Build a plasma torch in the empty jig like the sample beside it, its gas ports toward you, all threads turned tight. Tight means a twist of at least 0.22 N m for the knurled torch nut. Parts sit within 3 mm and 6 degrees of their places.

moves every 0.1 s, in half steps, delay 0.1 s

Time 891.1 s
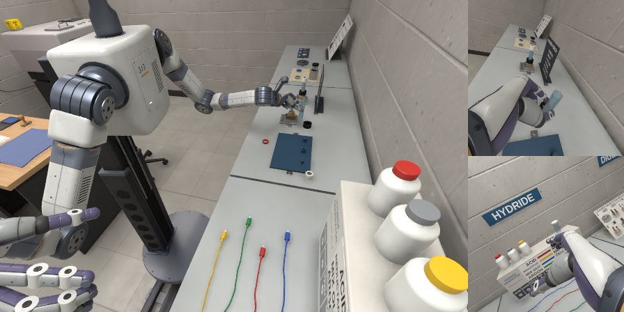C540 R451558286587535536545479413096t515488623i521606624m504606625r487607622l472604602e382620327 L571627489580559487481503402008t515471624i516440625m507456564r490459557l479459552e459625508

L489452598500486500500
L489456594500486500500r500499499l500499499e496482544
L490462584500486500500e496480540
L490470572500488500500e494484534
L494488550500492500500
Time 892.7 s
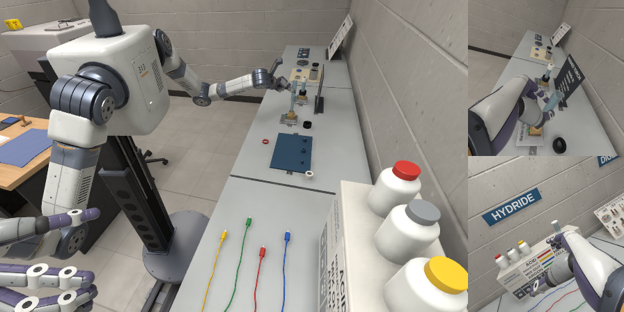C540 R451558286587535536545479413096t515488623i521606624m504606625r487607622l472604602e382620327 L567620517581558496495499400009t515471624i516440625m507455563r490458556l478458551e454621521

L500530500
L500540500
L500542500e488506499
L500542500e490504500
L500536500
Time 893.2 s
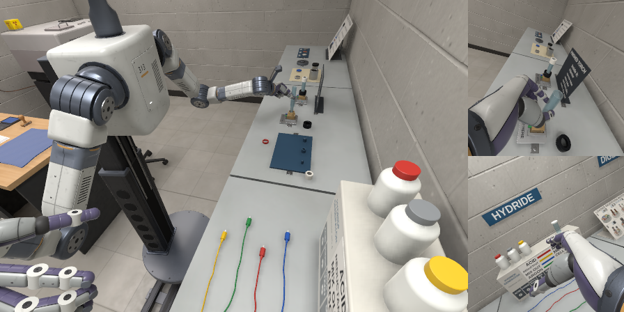C540 R451559286587535536545479413096t515488623i521606624m504606625r487607622l472604602e382620327 L568629517582558496495499400009t515471624i516440625m507455563r490458556l478458551e452623519

L500530500
L498522500
L500512500
hold
hold
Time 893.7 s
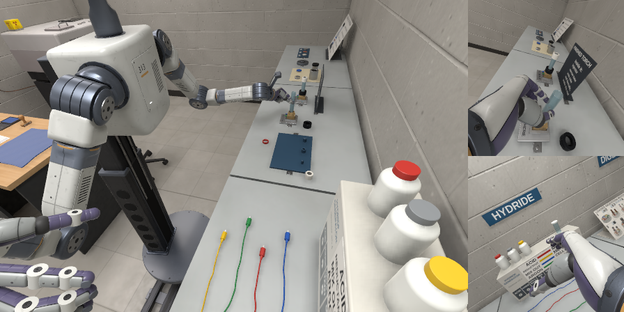C540 R451558286587535536545479413096t515488623i521606624m504606625r487607622l472604602e382620327 L567635517581558496495499400009t515471624i516440625m507455563r490458556l478458551e450624519

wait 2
L500502500
L500506500
L500510500
L500510500
L500510500
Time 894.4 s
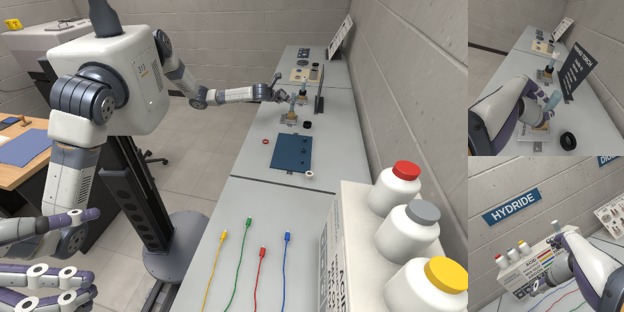C540 R451558286587535536545479413096t515488623i521606624m504606625r487607622l472604602e382620327 L568636517581558496495499400009t515471624i516440625m507455563r490458556l478458551e450624518

L500510500
L498510500
L498510500
L500510500t503485496i502513496r500499500
L500508500
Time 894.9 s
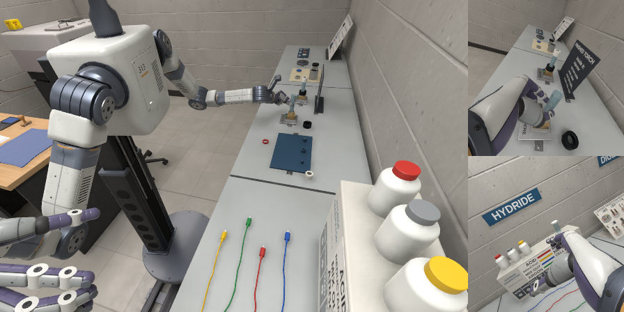C540 R451558286587535536545479413096t515488623i521606624m504606625r487607622l472604602e382620327 L567638517582558496495499400009t515471624i516440625m507455563r490458556l478458551e449624518

L500506500
hold
hold
Lm500500499
Lt501491498i501505499m499500500
Lt500506502i499486503m499500502r500501501l500500501
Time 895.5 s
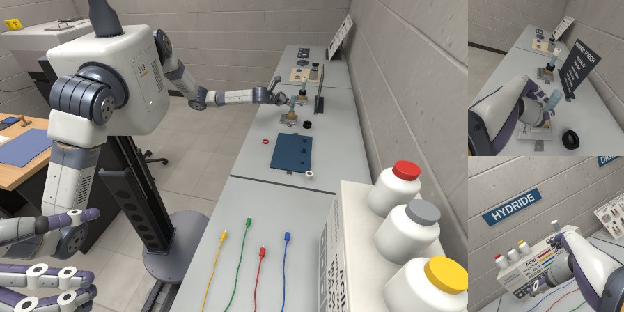C540 R451558286587535536545479413096t515488623i521606624m504606625r487607622l472604602e382620327 L567639517582558496495499400008t516471624i515440626m507455563r490457556l478458551e449625518

Lt500523502i498466501m500501507r500502504l501502502
Lt498538499i498463498m500501509r500503505l501501503
Lt499532498i500474497m500500505r500501505l501503505
Li502485496m500500505l500501506
Lt500509498r500500502
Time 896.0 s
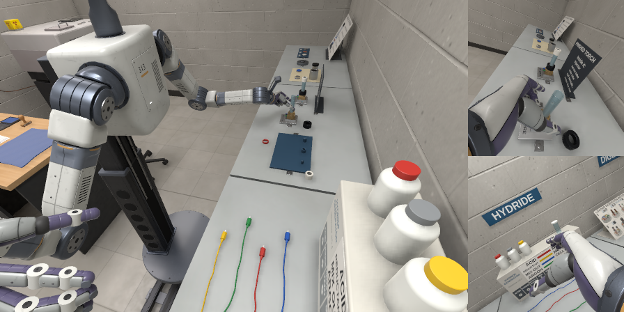C540 R451558286587535536545479413096t515488623i521606624m504606625r487607622l472604602e382620327 L567639517581558496495499400063t515507625i514401626m506456571r490460562l479461555e449625518

Lr500500502
Lr500500502l500500502
Lr500500502
Lr500500502
Ll501500500
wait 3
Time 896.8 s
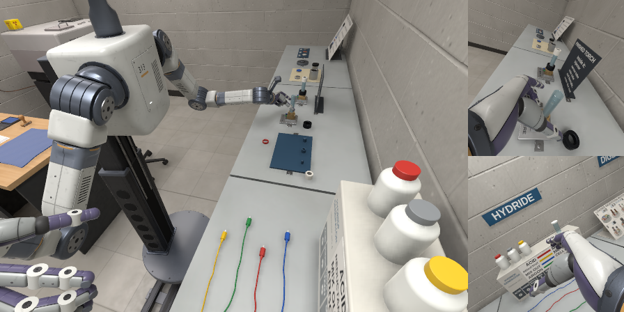C540 R451558286587535536545479413096t515488623i521606624m504606625r487607622l472604602e382620327 L568639517581558496495499400072t515513623i516394623m506456574r490459566l479461560e449625518

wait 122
L482484501
L464470498e477496523
L447472481502504506500
L440488459503508512500t500494502i499510502
L437510437503510516500t500488502i499518498
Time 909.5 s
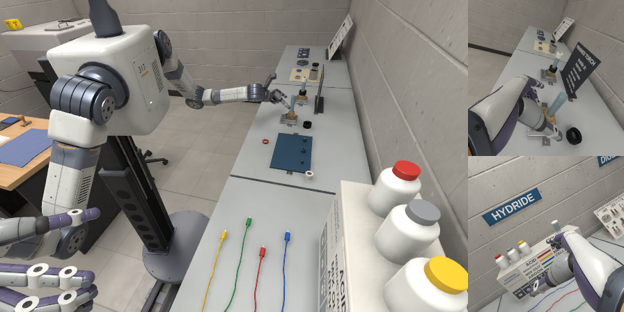C540 R451558286587535536545479413096t515488623i521606624m504606625r487607622l472604602e382620327 L560635515580560495494500400072t515512623i516394624m506456574r490459566l479461560e445624521

L440526421503512520500i499517496e475514487
L440534413505514522500t500489499i500514487e481514483
L440534411505514524500t500491495i501512485e483514479
L438536413505514524500t500491490i502510489e485514473
L438536413505514522500t501489483i501503495e487514471
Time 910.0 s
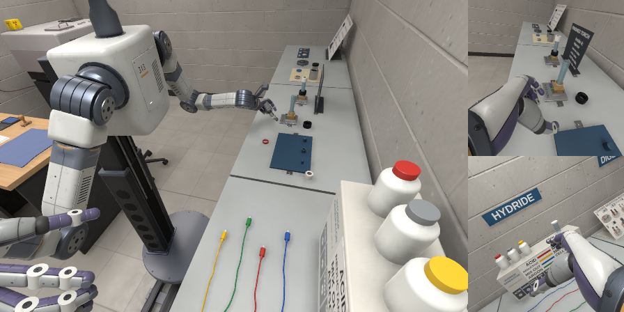C540 R451558286587535536545479413096t515488623i521606624m504606625r487607622l472604602e382620327 L543642495567574490483502401040t515494622i516422610m506456574r490459566l479461560e439628518

L440536413505514522500t501489486i500502499e487516469
L442536415503514522500t500495498i500502499e490516465
L452534426503512520500t499499504i501505499m500500498r500500499l500500499e494514466
L463536438503510516500t500499498i500501500m499500500r500500501l500501500e495512470
L484540463502506510500t500498496i500502500r499500500l500500499e497508480
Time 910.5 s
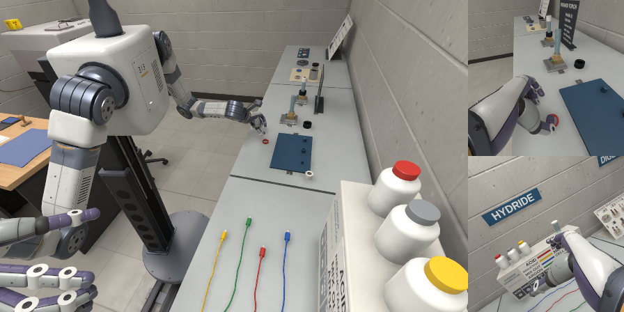C540 R451559286587535536545479413096t515488623i521606624m504606625r487607622l472604602e382620327 L529651474551585486472501404027t515484612i517428607m506456573r490460565l479461559e436631510

L501542482t500495496i500504499m500500497r500500497l500500498e499504488
L508528496t500500498i500498500m500500501r500500501l500500501
Lt501499499r500500501l500500501
Lm500500502
hold
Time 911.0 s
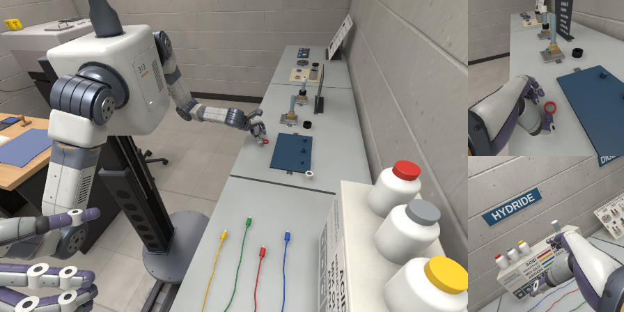C540 R451558286587535536545479413096t515488623i521606624m504606625r487607622l472604602e382620327 L528658470548586485470501405024t516481607i517426607m506456574r490460566l479461560e435632506

hold
L504512500
L508524500
L510528498
L508526498
L508520498
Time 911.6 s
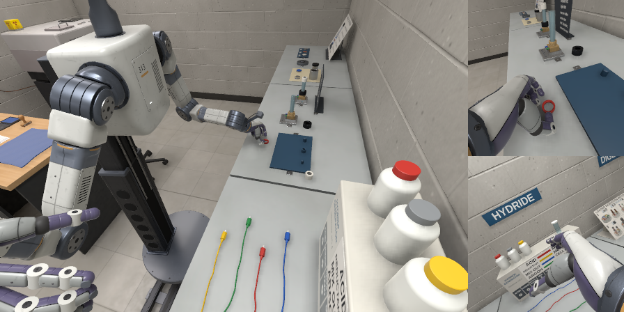C540 R451558286587535536545479413096t515488623i521606624m504606625r487607622l472604602e382620327 L529662470548586485470501405024t517480607i517426607m506456574r490460566l478461560e435633506

L506516498
hold
hold
Lt500495500i500505500
hold
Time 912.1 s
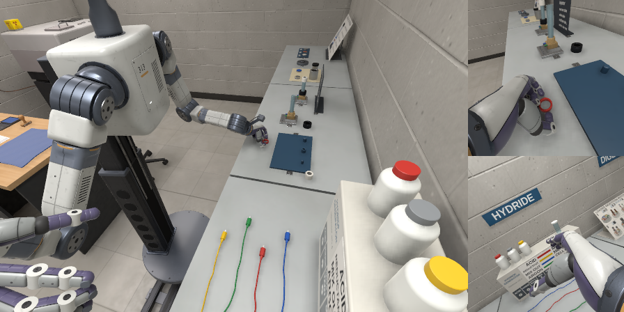C540 R451558286587535536545479413096t515488623i521606624m504606625r487607622l472604602e382620327 L531665470548586485470500405024t517480606i517426607m506456574r490460566l478461560e436633505

L500502502i500505500
Li500505500
Lt500498500
Li501505500
Lt499500499i500501499
Lt499498499i500502499m500500497r500500497l501500497
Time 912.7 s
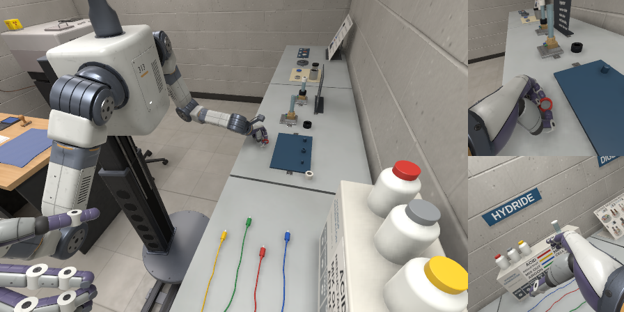C540 R451558286587535536545479413096t515488623i521606624m504606625r487607622l472604602e382620327 L531665470548586485470500405016t517476607i517433608m506456574r490460566l478461560e435633505

hold
Lt500498500m500500497r500500497
Lm500500497r500500497l500499498
Lr500499498
Li500503499m500500498r500499498
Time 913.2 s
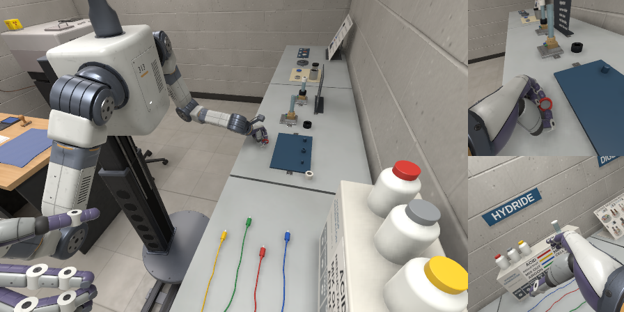C540 R451558286587535536545479413096t515488623i521606624m504606625r487607622l472604602e382620327 L530665470548586485470501405015t518475606i517433607m506456570r490460562l479461556e435633505

hold
L502490500
L504468504
L515452517500496500500e522494507
L532448538500490500500e536490510
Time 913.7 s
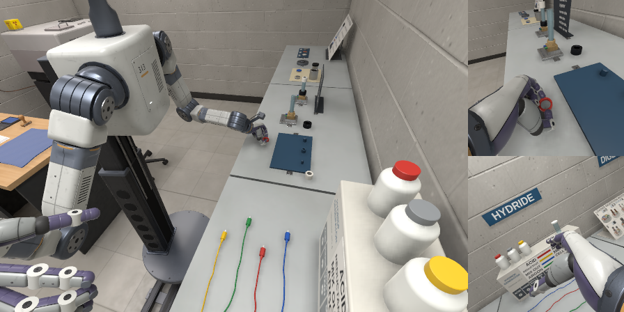C540 R451558286587535536545479413096t515488623i521606624m504606625r487607622l472604602e382620327 L531661471548586485470501405015t518475607i517433607m506456568r490459561l479460555e436633505

L549448554500486500500
L557446565500484500500
L561444569500484500500
L561442571500484500500
L559442571500482500500e560476511
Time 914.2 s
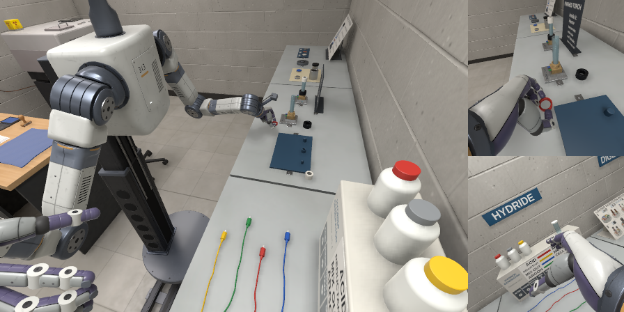C540 R451558286587535536545479413096t515488623i521606624m504606625r487607622l472604602e382620327 L544647485550586491482500402015t518475607i517433607m506456568r490459561l479460555e446630507

L561440571500482500500e564472511
L561442571500482500500e562468509
L561442569500482500500
L559442571500482500500
L557444567500484500500
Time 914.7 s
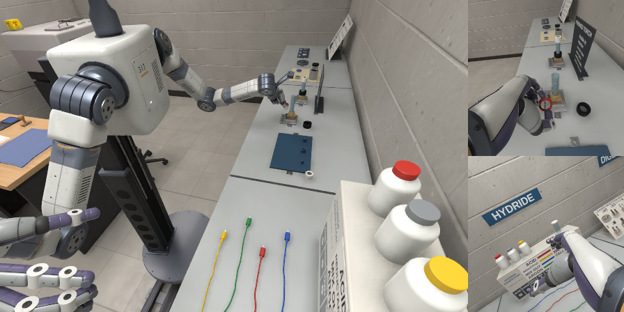C540 R451558286587535536545479413096t515488623i521606624m504606625r487607622l472604602e382620327 L559633504550587499498500400015t518475607i517433607m506456568r490459561l479460555e462623509

L551450561500486500500
L546462552500488500500
L530484536500490500500
L515510517
L504522502
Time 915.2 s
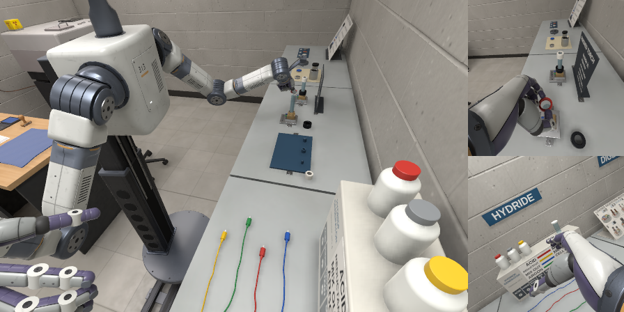C540 R451558286587535536545479413096t515488623i521606624m504606625r487607622l472604602e382620327 L570624517549587504509500400015t518475607i517433607m506456568r490459561l479460555e474614509

hold
hold
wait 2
L500504500498500500500
L498506498496500498500
L498510498e496502506
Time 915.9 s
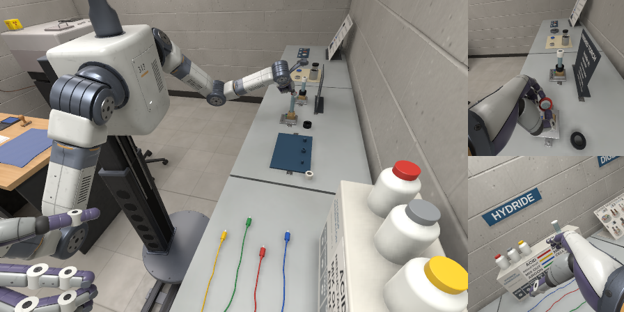C540 R451558286587535536545479413096t515488623i521606624m504606625r487607622l472604602e382620327 L570627517550587504509499400015t518475607i517433607m506456568r490459561l479460555e473615509

L500510498
L500510500
L500510500
L500510500
L500510500
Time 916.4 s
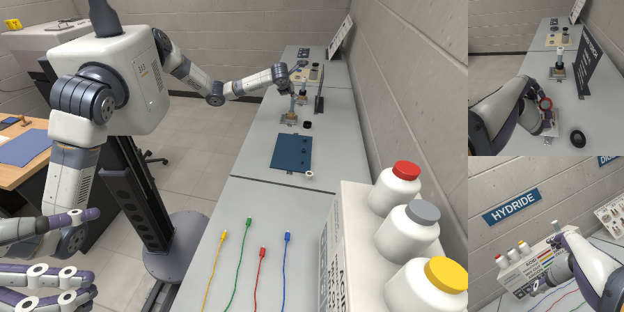C540 R451558286587535536545479413096t515488623i521606624m504606625r487607622l472604602e382620327 L570629516550586503509498400015t518475607i517433607m506456568r490459561l479460555e472616509

hold
hold
hold
L500502502498500502500
L500506502
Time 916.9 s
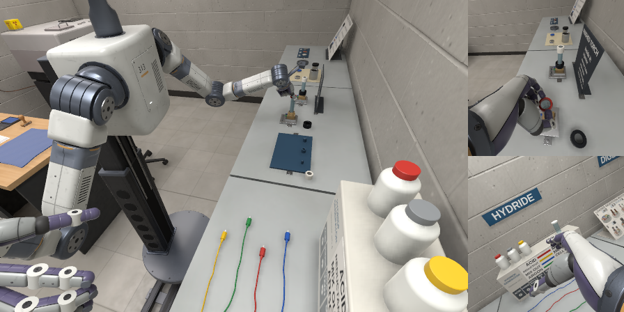C540 R451558286587535536545479413096t515488623i521606624m504606625r487607622l472604602e382620327 L570631516550586503509498400015t518475607i517433607m506456568r490459561l479460555e472616509

L500512502
L500520500
L500530500
L500540500
L500550500
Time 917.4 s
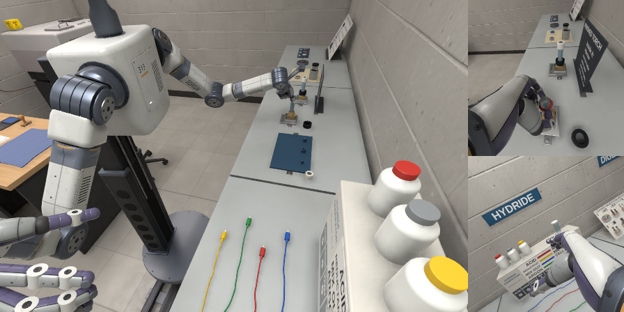C540 R451558286587535536545479413096t515488623i521606624m504606625r487607622l472604602e382620327 L570635517550587502509497400015t518475607i517433607m506456568r490459561l479460555e471617509

L500556500
L500554500
L498548500
L498538500
L500526500
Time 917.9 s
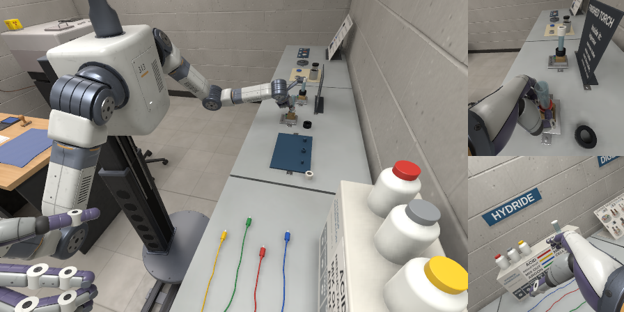C540 R451558286587535536545479413096t515488623i521606624m504606625r487607622l472604602e382620327 L570648517550587502509497400015t518475607i517433607m506456568r490459561l479460555e468620507

L500514500e498500506
hold
L500500502
hold
hold
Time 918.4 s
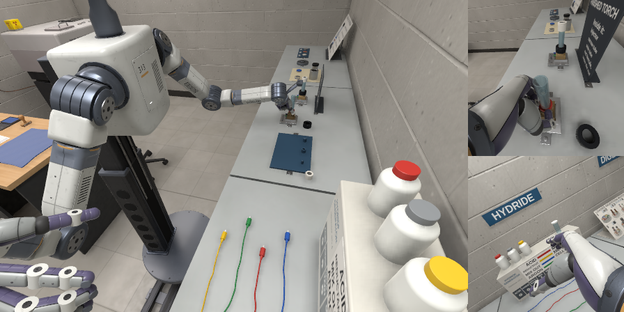C540 R451558286587535536545479413096t515488623i521606624m504606625r487607622l472604602e382620327 L570651517550587502509497400015t518475607i517433607m506456568r490459561l479460555e467620507

Li500501500
Lt501500500i500501500
Lt500502500i500498500
Lt499505500i499496500
Lt498507501i499493500m500500502r500500501l500500501
Lt499505500m500500504r500500502l500500502
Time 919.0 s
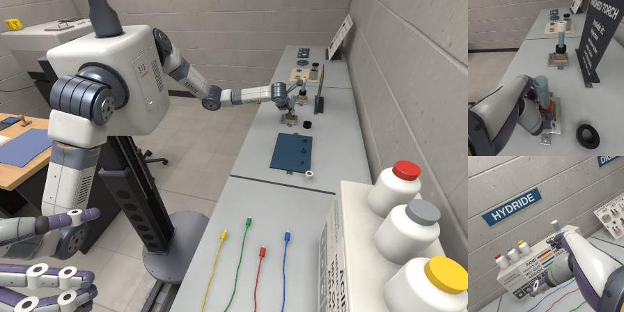C540 R451558286587535536545479413096t515488623i521606624m504606625r487607622l472604602e382620327 L570651517550587502509497400020t517478607i517430608m506456568r490459561l479460555e467620507

Lt500501500m500500504r500500503
Lt500499499m500500503l500500502
Lm500500502r500500502
Lr500500502l500500501
L494498500m500500501
L482494499r500501501l501501501
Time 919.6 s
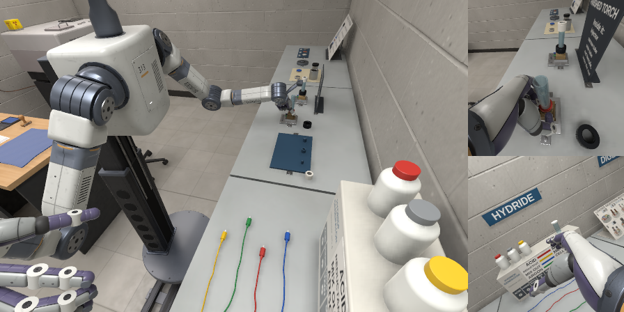C540 R451558286587535536545479413096t515488623i521606624m504606625r487607622l472604602e382620327 L570651517550587502509497400025t517481606i516425608m506457574r490459565l478460558e467620507

L468490498r500501501
L458488498
L456486500
L460488500
L472492499
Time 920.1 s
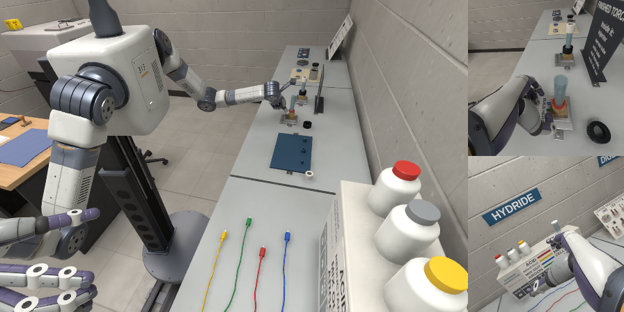C540 R451558286587535536545479413096t515488623i521606624m504606625r487607622l472604602e382620327 L561648516550587502509497400025t517481606i516425608m506457574r490460566l479461559e461623510

hold
hold
L500500500
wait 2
Lt500502504i500497505m500500504
Lt502509513i501487514m499495523
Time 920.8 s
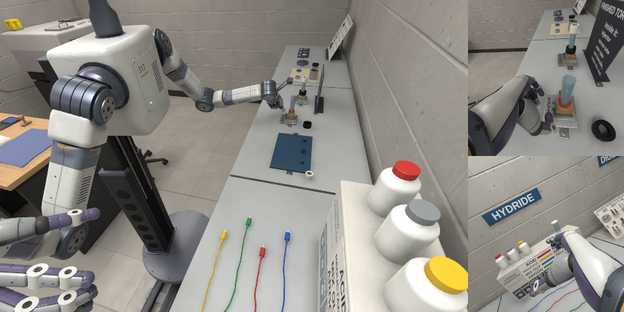C540 R451558286587535536545479413096t515488623i521606624m504606625r487607622l472604602e382620327 L559647516550587502509497400025t517481606i516425608m506457574r490460566l479461559e458624511

Lt501520517i503477516m499472544
Lt498527512i505476510m500448544
Lt500521504i505487503m501445525
Lt498510499i505494499m501466506
Lt499504499m501484500
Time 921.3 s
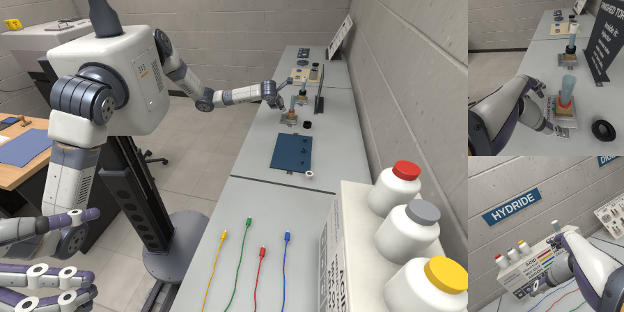C540 R451558286587535536545479413096t515488623i521606624m504606625r487607622l472604602e382620327 L559647516550587502509497400090t516508624i521396625m505410626r490460566l479461559e458624511

Li502496499
hold
hold
L500476500500502502500t500490501i500505500m500505499
L502450500500506506500t500484502i500512501m500512500
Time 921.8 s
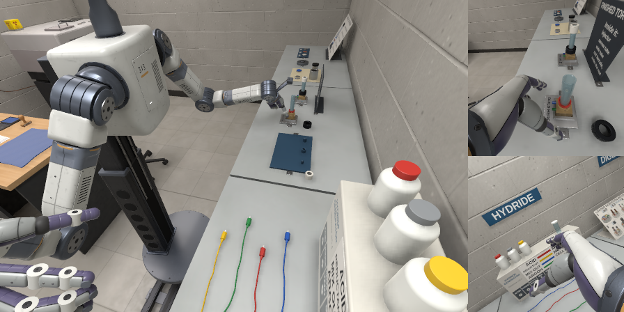C540 R451558286587535536545479413096t515488623i521606624m504606625r487607622l472604602e382620327 L559647516550587502509497400096t515512623i524395625m506394626r490460566l479461559e458624511

L504422502500508508500t500486501m500512500e529476517
L506408500502510510500t500489500i500506499m500512500e539468518
L518400491501512514500t500491500i500507499m500512500e558458509
L535404478501512516500t499496500i500509500m500510500e576452494
L564430461501514516500t500496500i500503500m500505500
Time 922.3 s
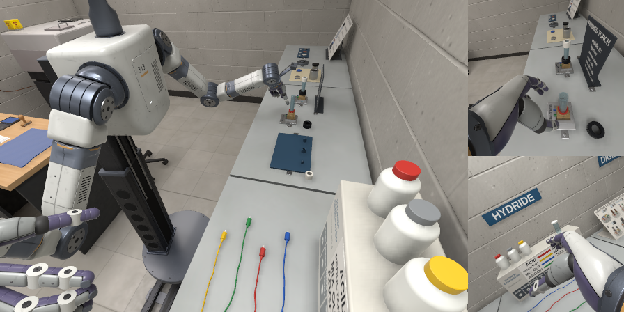C540 R451558286587535536545479413096t515488623i521606624m504606625r487607622l472604602e382620327 L560629516543590499502498400067t515492625i524410626m506412625r490460566l479461559e466618514

L585468446503514516500i500504500m500502500
L595502441503512516500t500499500i500500499m500501500
L591526444503512514500t500495500i500503500m500504500r500500498l500500498
L570560457501512512500t500500499i501500500m500501500r499500500l500500501
L545588472501512512500t500495499i500503500m500503499r500500499l500500499
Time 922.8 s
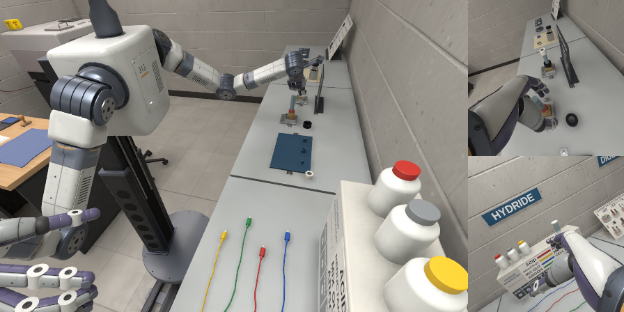C540 R451559286587535536545479413096t515488623i521606624m504606625r487607622l472604602e382620327 L579622503529596497491500400056t515488625i524416625m506418625r490460565l479461559e487605502

L521600487504510510500t500502500i500501500m500499500r500500501l500500501
L508592496504508508500
L502576500
L502556502500502502500m500499500
L502532500
